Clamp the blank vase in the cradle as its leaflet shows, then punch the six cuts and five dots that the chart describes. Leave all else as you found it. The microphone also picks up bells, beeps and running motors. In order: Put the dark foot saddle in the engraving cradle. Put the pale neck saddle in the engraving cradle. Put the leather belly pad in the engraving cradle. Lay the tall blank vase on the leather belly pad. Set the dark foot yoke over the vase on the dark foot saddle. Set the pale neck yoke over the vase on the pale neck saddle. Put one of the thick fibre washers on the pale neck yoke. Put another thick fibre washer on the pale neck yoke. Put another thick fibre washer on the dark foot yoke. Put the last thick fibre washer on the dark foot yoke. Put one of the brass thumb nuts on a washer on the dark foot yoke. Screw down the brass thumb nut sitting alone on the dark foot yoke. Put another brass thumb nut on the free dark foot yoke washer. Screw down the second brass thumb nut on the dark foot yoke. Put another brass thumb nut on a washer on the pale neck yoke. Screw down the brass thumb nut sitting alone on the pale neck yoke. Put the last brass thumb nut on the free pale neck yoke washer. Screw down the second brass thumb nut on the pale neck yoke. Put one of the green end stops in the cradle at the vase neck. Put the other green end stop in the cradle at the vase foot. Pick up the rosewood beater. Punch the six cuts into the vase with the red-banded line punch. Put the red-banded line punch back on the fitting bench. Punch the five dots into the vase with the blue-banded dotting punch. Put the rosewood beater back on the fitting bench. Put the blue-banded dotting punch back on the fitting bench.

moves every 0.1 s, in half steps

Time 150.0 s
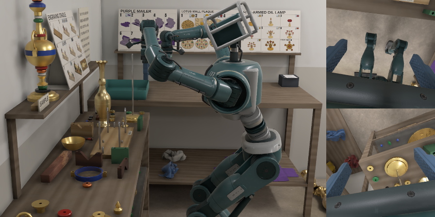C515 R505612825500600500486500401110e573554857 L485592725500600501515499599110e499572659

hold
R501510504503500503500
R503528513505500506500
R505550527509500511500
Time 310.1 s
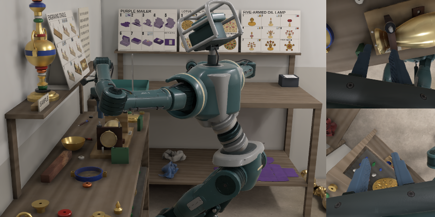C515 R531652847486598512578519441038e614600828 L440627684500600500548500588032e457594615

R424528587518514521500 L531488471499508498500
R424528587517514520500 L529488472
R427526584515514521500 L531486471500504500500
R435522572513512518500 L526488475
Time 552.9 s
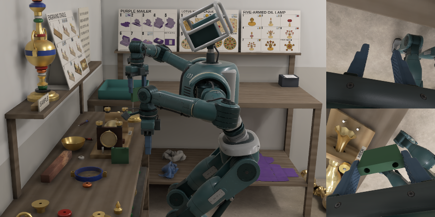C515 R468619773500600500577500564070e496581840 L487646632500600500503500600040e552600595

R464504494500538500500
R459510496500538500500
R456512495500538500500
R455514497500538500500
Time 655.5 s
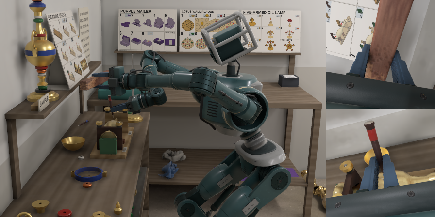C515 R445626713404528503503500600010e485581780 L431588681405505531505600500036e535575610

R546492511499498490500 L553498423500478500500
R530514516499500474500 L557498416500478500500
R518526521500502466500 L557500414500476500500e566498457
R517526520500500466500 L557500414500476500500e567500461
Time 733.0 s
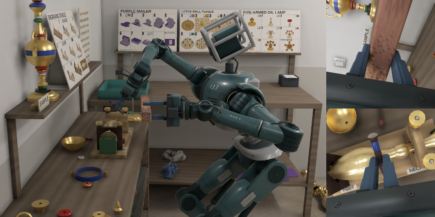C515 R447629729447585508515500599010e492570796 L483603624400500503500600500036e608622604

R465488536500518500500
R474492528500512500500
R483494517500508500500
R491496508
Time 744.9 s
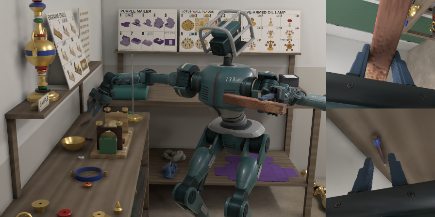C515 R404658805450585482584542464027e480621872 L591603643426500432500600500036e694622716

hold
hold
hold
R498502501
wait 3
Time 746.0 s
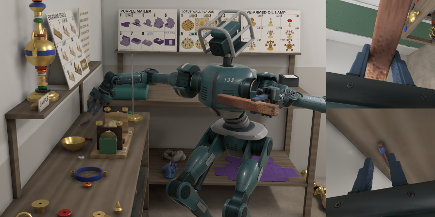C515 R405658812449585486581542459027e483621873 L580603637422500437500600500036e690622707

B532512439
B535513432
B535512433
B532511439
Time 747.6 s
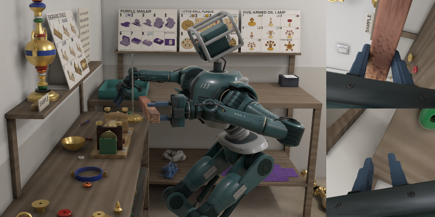C515 R433659862450585516545542421027e532621870 L484603620400500490500600501036e614622618

B512510471
B505505487
L501498502 B503505489
B505512477
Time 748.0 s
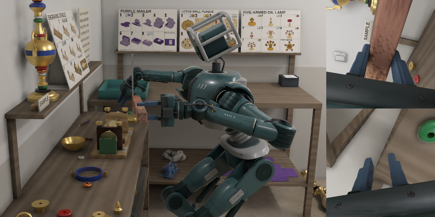C515 R438659865450585518541541419027e538621868 L477602621400500495500600500036e604622611

B510520459
B515527445
B518531437
B518532434
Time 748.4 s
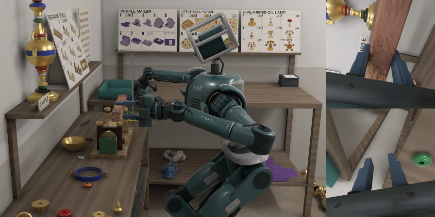C515 R457659872454585526528542413027e554621860 L456603624401500511500600501036e583622596

B517531437
B515528443
B513523453
B509516467
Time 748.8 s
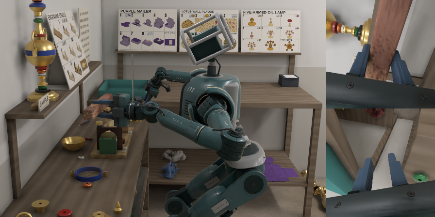C515 R476658875459585533514542410027e572621847 L436603631404500527500600501036e556622582

B504508482
hold
hold
hold
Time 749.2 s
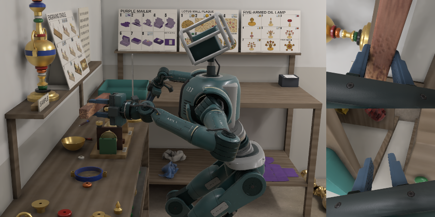C515 R479659876459585534512541410027e575621845 L434603632404500528500600500036e550622581

hold
hold
R504488489502494496500
R509474477503488492500
R516460460507482486500
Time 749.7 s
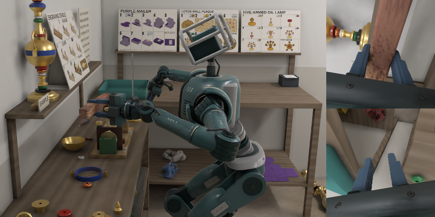C515 R479656873460586533517542411027e575621845 L434603632404500528500600500036e551622581

R521450450510478484500
R521440442511474480500
R523436441510472478500
R523434438510470478500
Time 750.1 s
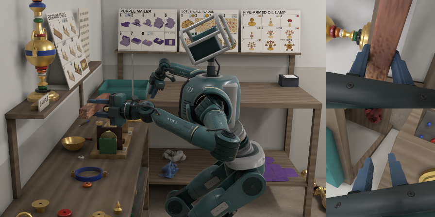C515 R484644862466588533538545419027e574619845 L434603632404500528500600500036e551622581

R524436439511470480500e472498508
R521442445511474480500
R515452456508478482500
R511466467505484488500
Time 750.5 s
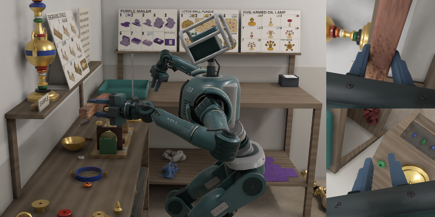C515 R488632851472590534558544432027e569618847 L434603632404500528500600500036e551622581

R507478481503490492500
R503490492
hold
hold
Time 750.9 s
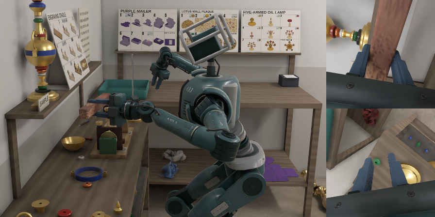C515 R489629848474590535563543435027e566617848 L434603632404500528500600500036e551622581

hold
L498504501502494496500
L497508500503488492500
L496510498505482488500
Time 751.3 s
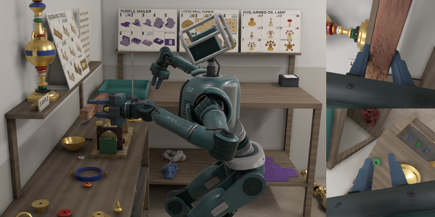C515 R489629848474590534563543435027e566617848 L434604632403504523504600502036e549621581

L496514498507476483500
L493518498508470482500
L494518500508468482500
L495520497509468479500
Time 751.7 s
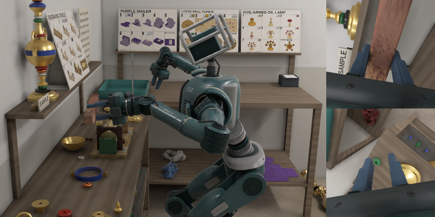C515 R489629848474590534563543435027e566617848 L433608631401516502516598510036e542615580

L496520498509468479500
L496520498509468479500
L496520498509468479500
L497520497509468479500
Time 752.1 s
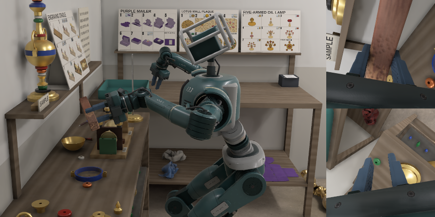C515 R489629848474590534563543435027e566617848 L432612631407532481527594521036e531604582

L499520498509468479500e444440524
L499520498510470481500e448442529
L497520500510468481500
L500520500509468479500
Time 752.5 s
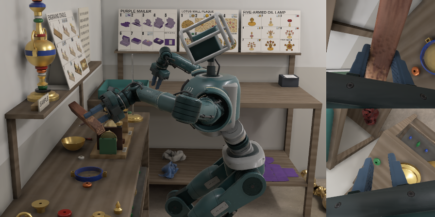C515 R489629848474590534563543435027e566617848 L431617631419546463534587534036e519593587

L500518500510468481500
L501518502511468482500
L500518503513468484500
L500516503515468487500
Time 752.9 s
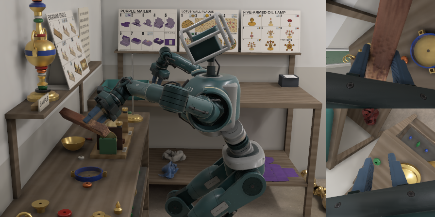C515 R489629848474590534563543435027e567617848 L432621631437559451536579550036e509586595

L500512503516468488500
L500512503518468490500
L500510506520468493500
L500508506522468495500e479490521
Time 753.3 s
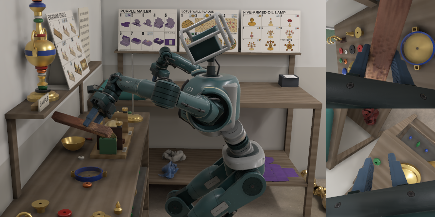C515 R489629848474590534563543435027e567617848 L431624632453571446527569567036e502584600

L500506506521468497500e483492517
L498506507521470497500
L498506507523468499500
L498506507523468499500
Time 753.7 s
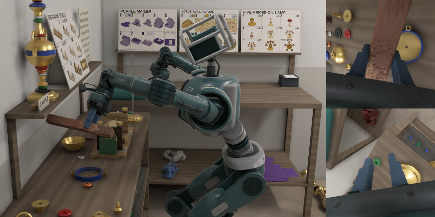C515 R489630848474590534563543435027e567617848 L431625633467580449511556582036e499583603

L498506507523468499500
L499506508521470497500
L499506508521470497500
L498504510521468500500e491498511
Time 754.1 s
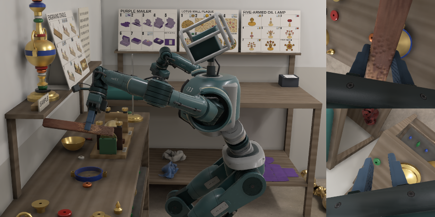C515 R489629848474590534563543435027e567617848 L431627635480588457492542590036e496584606

L497506508520470499500
L498502504513482500500
hold
hold
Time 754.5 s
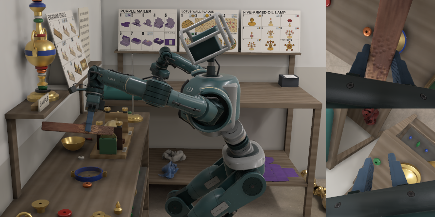C515 R489629848474590534563543435027e566617848 L431628635485591462482535592036e495584607

hold
L497500505508486501500
L495504510517472501500
L492508512521466503500
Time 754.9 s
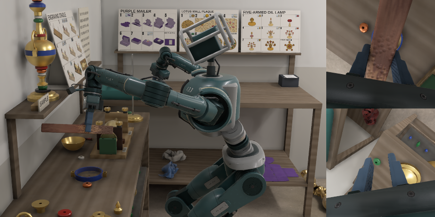C515 R489629848474590534563543435027e566617848 L430628637490594468470528591036e494585607

L492510512521468506500
L490510513521468509500
L489510515519468510500
L486512515518468511500
